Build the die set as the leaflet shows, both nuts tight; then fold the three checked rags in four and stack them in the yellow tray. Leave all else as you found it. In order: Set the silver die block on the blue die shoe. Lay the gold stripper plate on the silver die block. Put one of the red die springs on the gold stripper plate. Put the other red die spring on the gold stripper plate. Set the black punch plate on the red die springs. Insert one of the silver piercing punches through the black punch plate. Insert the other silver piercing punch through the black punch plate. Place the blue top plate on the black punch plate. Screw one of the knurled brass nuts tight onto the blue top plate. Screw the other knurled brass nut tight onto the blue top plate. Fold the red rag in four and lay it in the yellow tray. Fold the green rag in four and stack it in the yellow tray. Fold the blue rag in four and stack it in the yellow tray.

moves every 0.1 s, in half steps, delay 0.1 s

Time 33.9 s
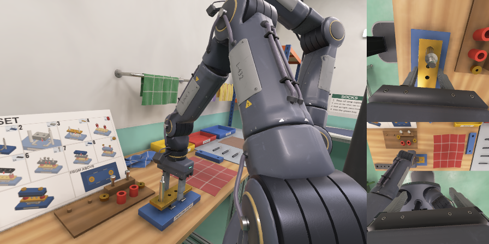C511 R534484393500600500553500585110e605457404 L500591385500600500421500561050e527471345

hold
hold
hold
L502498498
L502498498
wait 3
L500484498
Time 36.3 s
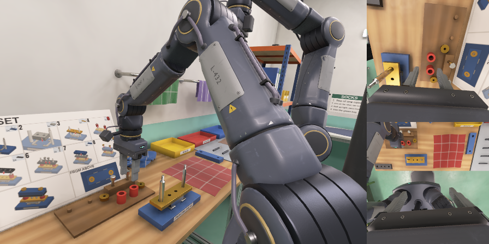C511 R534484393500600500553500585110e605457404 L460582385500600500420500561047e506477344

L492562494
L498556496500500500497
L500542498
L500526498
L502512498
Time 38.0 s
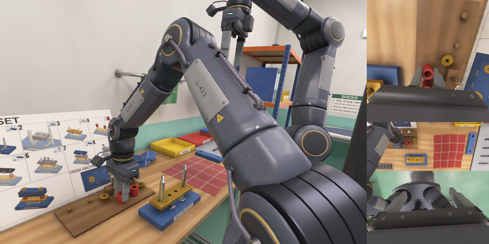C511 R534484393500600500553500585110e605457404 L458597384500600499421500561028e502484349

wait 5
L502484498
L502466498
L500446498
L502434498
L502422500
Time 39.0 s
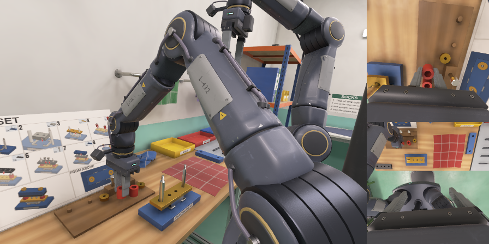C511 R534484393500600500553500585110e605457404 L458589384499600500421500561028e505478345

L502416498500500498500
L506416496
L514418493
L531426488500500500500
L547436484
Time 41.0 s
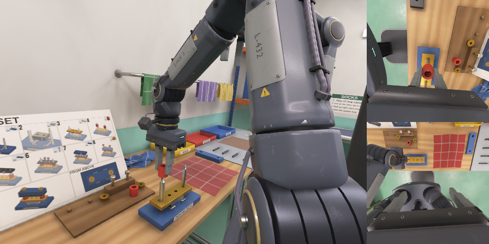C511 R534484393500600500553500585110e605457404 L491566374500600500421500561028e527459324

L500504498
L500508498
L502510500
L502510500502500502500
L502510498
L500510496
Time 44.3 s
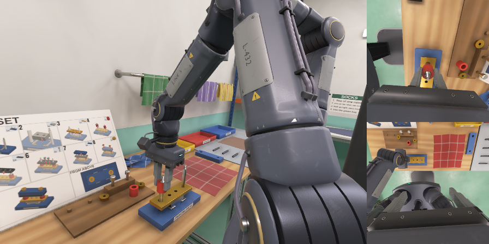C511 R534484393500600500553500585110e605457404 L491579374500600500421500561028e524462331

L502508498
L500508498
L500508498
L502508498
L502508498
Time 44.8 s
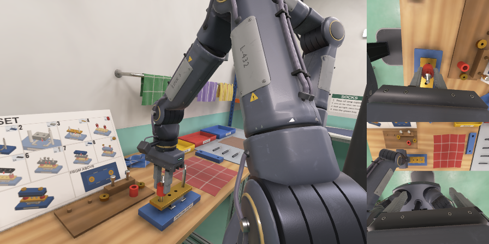C511 R534484393500600500553500585110e605457404 L491581374500600500421500561028e523463333

L500510498
L500510498
L502508498
L502508498
L500508498
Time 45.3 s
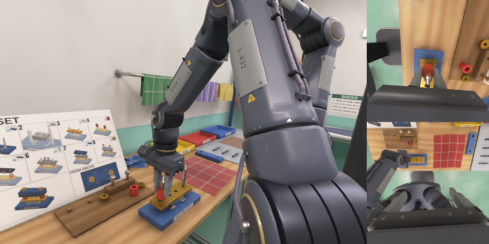C511 R534484393500600500553500585110e605457404 L492584374500600500421500561028e523465335

L500508498
L500508498
L500508498
L502508498
L502510498
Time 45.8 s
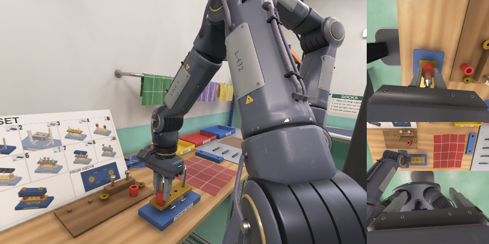C511 R534484393500600500553500585110e605457404 L491586374500600500421500561028e522466336

L502508498
L500498498
hold
L502500498
hold
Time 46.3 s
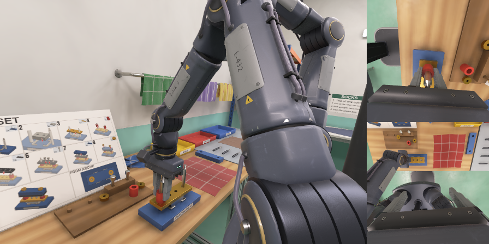C511 R534484393500600500553500585110e605457404 L491586374500600500421500561028e522466336

hold
hold
L500500498500500500516
hold
hold
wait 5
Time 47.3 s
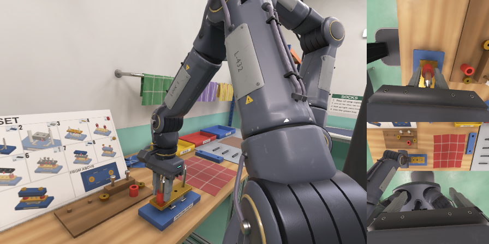C511 R534484393500600500553500585110e605457404 L491586374500600500421500561044e522466337

L502498500
hold
hold
hold
L500482498
L500462498
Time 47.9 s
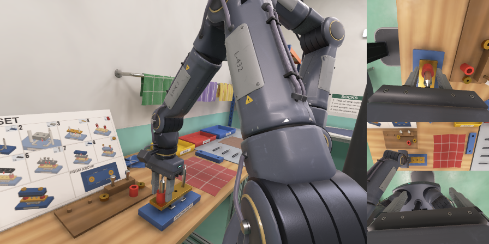C511 R534484393500600500553500585110e605457404 L491586374500600500421500561044e522465336

L502440498
L502426498
L496418502
L486416509
L465444528
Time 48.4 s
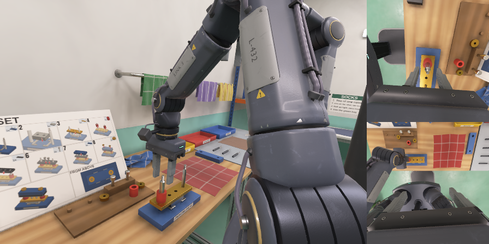C511 R534484393500600500553500585110e605457404 L491568375500600501421499561044e527459325

L444476547
L431498555498500498500
L429508557
L433524555
L444540547
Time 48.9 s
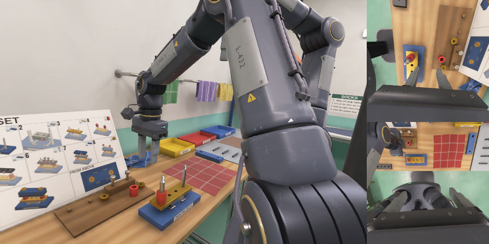C511 R534484393500600500553500585110e605457404 L474564388501600499421501561044e517468338

L458560534
L475578521
L488588507
L498588502
L502580498
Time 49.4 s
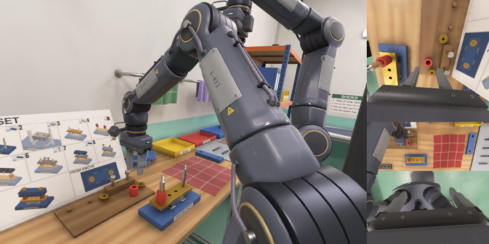C511 R534484393500600500553500585110e605457404 L466583395501600499420501561044e509480349

L502568496
L500546498
L502532498
L500514498
hold
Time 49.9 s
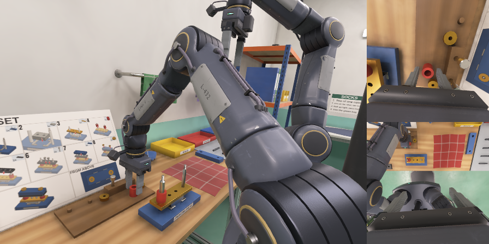C511 R534484393500600500553500585110e605457404 L466598395501600500421501561044e506486353

hold
L502498498500500500460
L502498498500500500460
L500498498500500500460
hold
L500500498500500500460
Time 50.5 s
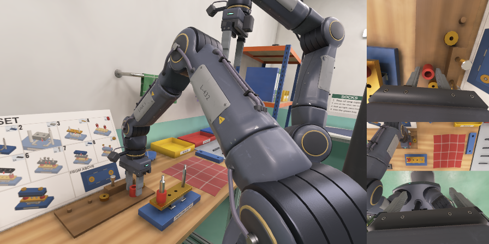C511 R534484393500600500553500585110e605457404 L466598395501600500421501561029e506486353

hold
hold
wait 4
Le486498491
Le477496485
L500492498
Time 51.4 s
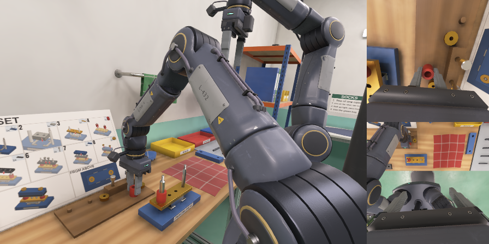C511 R534484393500600500553500585110e605457404 L466598395501600500421501561028e503486352

L500478498e495488486
L502458500e503478480
L502440498
L502428498
L500420498
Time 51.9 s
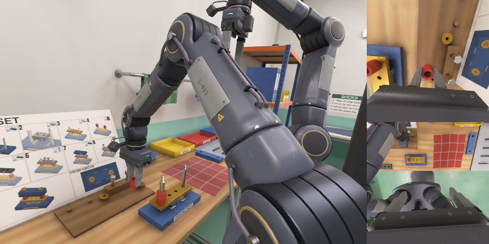C511 R534484393500600500553500585110e605457404 L466584395501600500421501561028e505479346

L504416498500500502500
L510416498
L524420499
L540428498
L554442499
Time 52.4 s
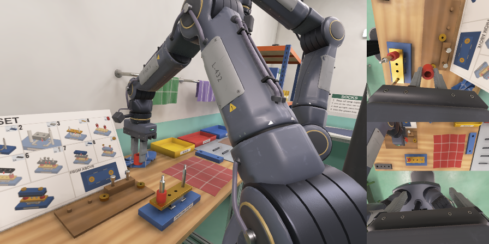C511 R534484393500600500553500585110e605457404 L471564395500600500421500561028e512470339

L568458499
L578472500
L582482498
L582486498
L584488500
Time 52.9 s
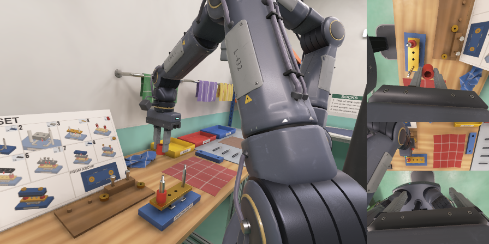C511 R534484393500600500553500585110e605457404 L491557395499600500421500561028e524463333

L582494500
L576508498
L562524499e516498499
L532542500502500500500
L508548498
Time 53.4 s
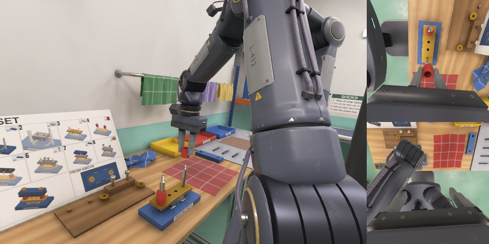C511 R534484393500600500553500585110e605457404 L508561396499600500421499561028e530462332

L502538498
L502522498
L500508496
hold
hold
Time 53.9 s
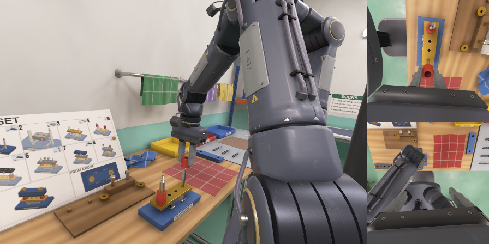C511 R534484393500600500553500585110e605457404 L508567396499600500421499561028e530463335

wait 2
L502500498
L502504498
L500508498
L500508498498500498500
L500508498
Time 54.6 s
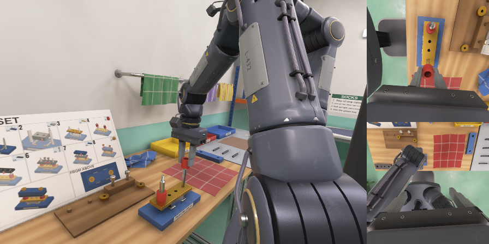C511 R534484393500600500553500585110e605457404 L508569396500600500421500561028e529464336

L500510498
L502510496
L502510496
L500510498
L500510498
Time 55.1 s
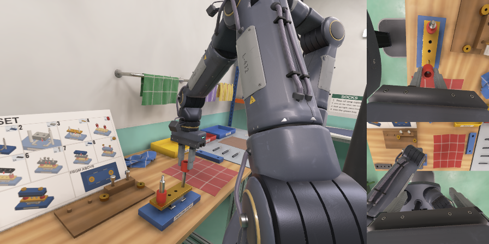C511 R534484393500600500553500585110e605457404 L508572396500600499421501561028e529465338

L502508498
L502508498
L500510498
L500510498
L500510498
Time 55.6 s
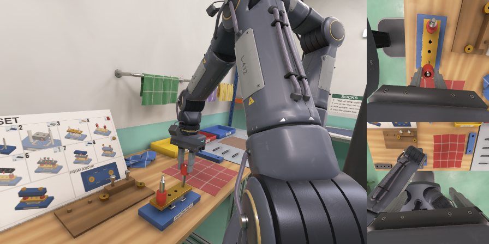C511 R534484393500600500553500585110e605457404 L508575396500600499421501561028e529466339

L500510498
L500510498
L502508498
L502508498
L500510498
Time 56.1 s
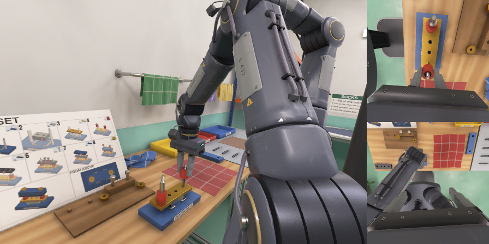C511 R534484393500600500553500585110e605457404 L508578396500600499421501561028e528467341

L500510498
L502510498
L502510496
L500510496
L500508498
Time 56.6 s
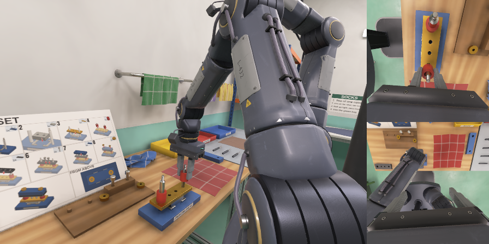C511 R534484393500600500553500585110e605457404 L508581396500600499421501561028e528468343

L500508498
L500510498
L502510498
L502510498
L500510498
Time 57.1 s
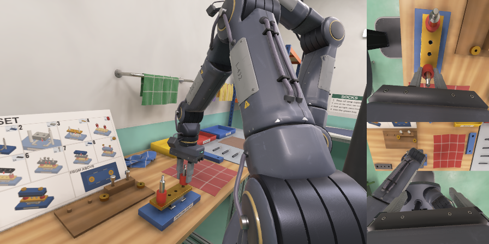C511 R534484393500600500553500585110e605457404 L508584396500600499421501561028e528470344

L500510498
L500508498
L500508496
L500510496
L500510498
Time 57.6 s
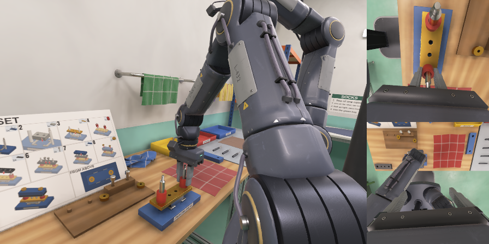C511 R534484393500600500553500585110e605457404 L508586396500600499421501561028e527471346

L500498498
hold
hold
hold
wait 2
L500500498500500500516
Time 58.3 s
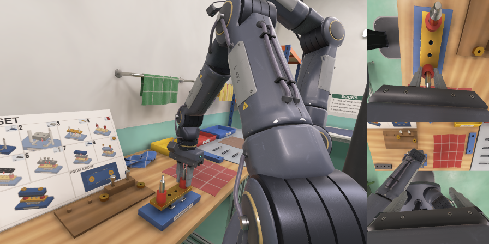C511 R534484393500600500553500585110e605457404 L508586396500600499421501561028e527471346

hold
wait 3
L502498498
hold
hold
L500498498
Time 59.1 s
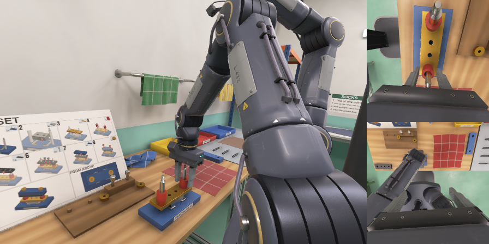C511 R534484393500600500553500585110e605457404 L508587396500600499421501561044e527471346

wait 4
L500500496
hold
hold
hold
L502480498
L502458498
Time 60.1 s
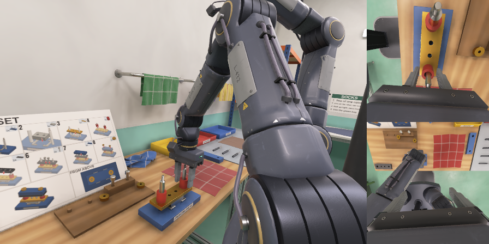C511 R534484393500600500553500585110e605457404 L508585395501600499421501561044e527470345

L500438498
L500424496
L500412494
L495412486500500500503
L480434459
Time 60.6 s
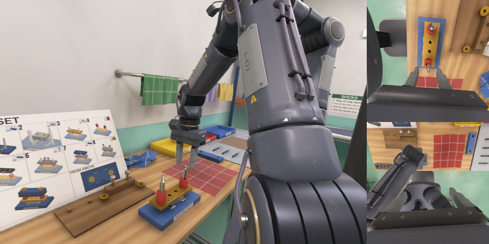C511 R534484393500600500553500585110e605457404 L508565394500600500421500561044e530462333

L463464432500500500505
L456486418
L456496414
L454498412
L454498414500500502504
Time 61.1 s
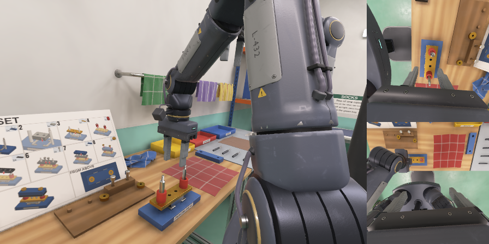C511 R534484393500600500553500585110e605457404 L495560371500600500421500561053e525456316

L452500414
L454500414
L454498412
L456498414500500500505
L454500414
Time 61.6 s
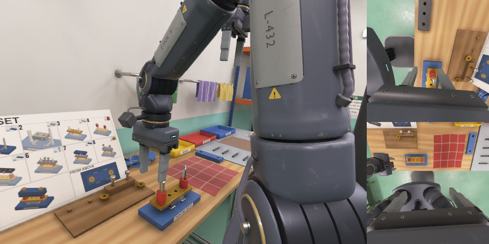C511 R534484393500600500553500585110e605457404 L484560350500600501421500561058e520454299

L454500416
L454500414
L456504414498500500504
L456514414
L456524418500500502500
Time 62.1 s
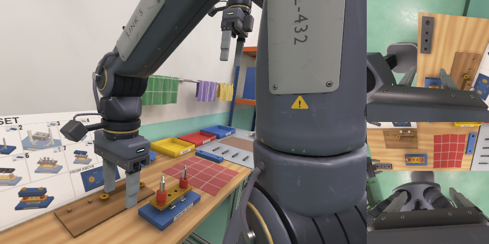C511 R534484392500600500553500585110e605457404 L471562327500600500421500561062e518455287

L462540428
L467556440
L478576457
L487588475
L495592490
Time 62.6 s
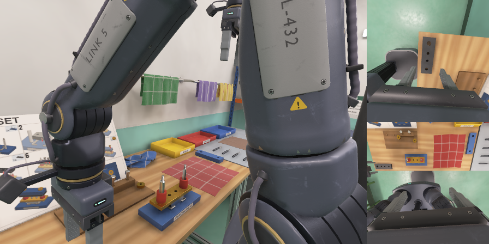C511 R534484392500600500553500585110e605457404 L463579313500600501421500561062e507458295

L496592494
L500584496
L502568498
L502546498
L500532498
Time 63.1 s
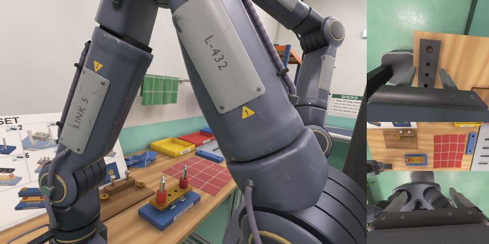C511 R534484392500600500553500585110e605457404 L463600312500600500421500561062e490468305

L500514500
L502504500
hold
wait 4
L502498502
hold
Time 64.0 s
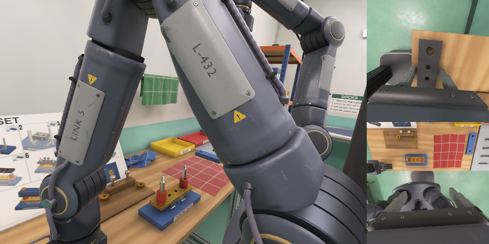C511 R534484392500600500553500585110e605457404 L463602312500600501421499561062e488469306

hold
hold
L500498498500500500460
L500498498500500500460
L502500500500500500460
L502500500
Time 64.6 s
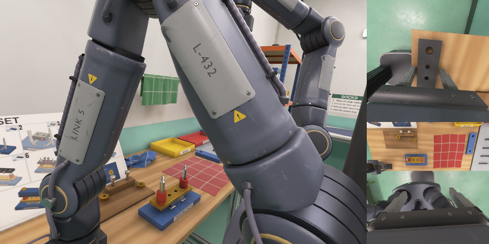C511 R534484392500600500553500585110e605457404 L463602313500600500421499561058e488470306

L502498500500500500460
L500498500500500500490
L500498500500500500490
L500498500500500500490
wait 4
L502480500
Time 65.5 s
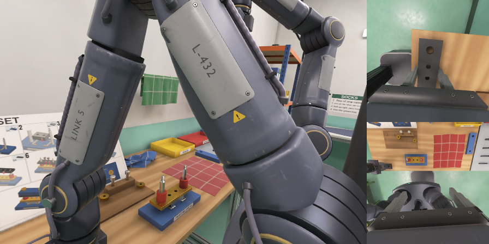C511 R534484392500600500553500585110e605457404 L463602313500600500421500561050e488470306

L502460500
L504438500
L504418502
L504406502
L504406502
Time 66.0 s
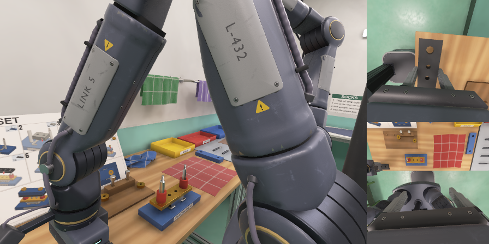C511 R534484392500600500553500585110e605457404 L463585313500600500421500561050e502460300

L506406508
L509408516
L516412531500500502500
L526424547
L533442564
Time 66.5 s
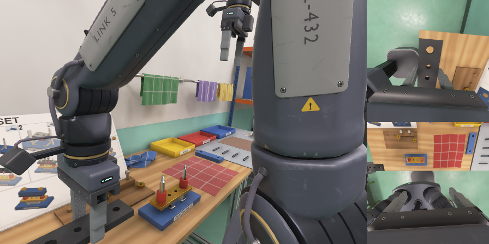C511 R534484392500600500553500585110e605457404 L467563319499600500421499561050e517455285

L538460574
L544476580
L546488582
L544494580
L544494580
